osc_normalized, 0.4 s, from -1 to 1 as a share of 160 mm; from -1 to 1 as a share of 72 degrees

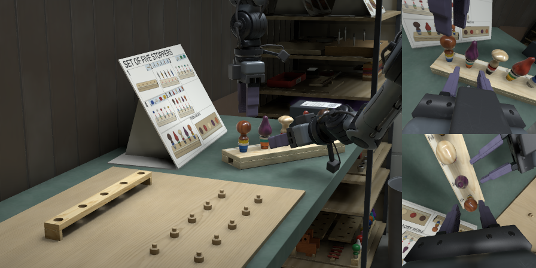R 535 -26 138, 0 0 -100, -46 89 0, 44. L 451 -20 64, 70 -61 -36, -66 -75 0, 43. Base. Camera 370 1478 439, 18 -96 -23, -98 -18 -1

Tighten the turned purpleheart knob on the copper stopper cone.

[-0.028, -0.020, 0.019, 0.005, 0.003, 0.628, 0.07, 0.000, 0.000, 0.000, 0.000, 0.000, 0.000, 0.08, 0.000, 0.000, 0.000]
